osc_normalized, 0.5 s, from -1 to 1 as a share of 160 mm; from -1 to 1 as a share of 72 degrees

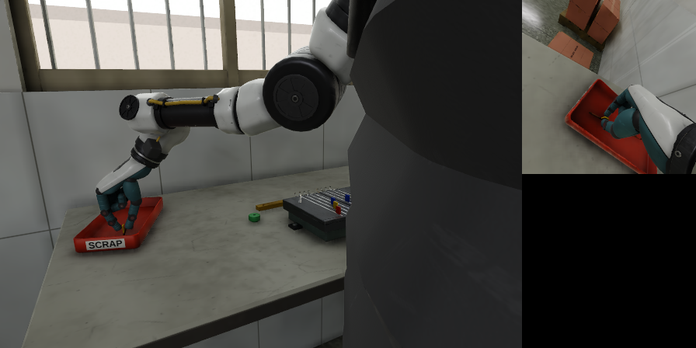R 580 -373 28, 3 -5 -100, 91 42 1, 0, tips 15 37 124, 16 58 125, 7 45 64, -10 43 56, -22 41 51. Base. Camera 153 148 267, 24 -94 -23, -97 -24 -4

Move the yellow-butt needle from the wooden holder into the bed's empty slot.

[0.003, 0.001, 0.075, 0.000, 0.000, 0.000, 0.86, 0.000, 0.000, 0.004, 0.001, 0.006, 0.005, 0.001, -0.013, 0.047, 0.001, -0.008, 0.035, 0.003, -0.007, 0.039, 0.000, 0.000, 0.000]
